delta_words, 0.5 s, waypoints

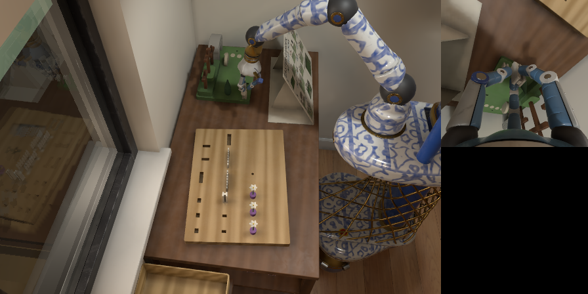R 62 1157 1193, -13 99 2, -98 -13 13, 14, tips 0 -14 147, 14 8 147, -13 7 148. Base. Camera 1299, -3 79 61, 100 4 0

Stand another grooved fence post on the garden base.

R right 18 down 33 away 115 cw 1 close 14t500500500i485499493m516498493 B500500500
